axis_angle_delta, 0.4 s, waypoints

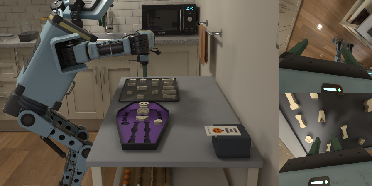R 503 -108 74, 0 -1 -100, -35 -94 1, 37. L 377 440 322, 0 0 -100, 0 -100 0, 110. Base. Camera -89 -1840 555, 29 91 -31, 95 -31 -3

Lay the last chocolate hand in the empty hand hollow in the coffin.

right position: 1.7 7.0 -1.3; rotation: 0.01 -0.02 -1.00 13.1
left position: 0.0 0.0 0.0; rotation: -0.94 -0.33 -0.04 0.1
base: 0.0 0.0 0.0
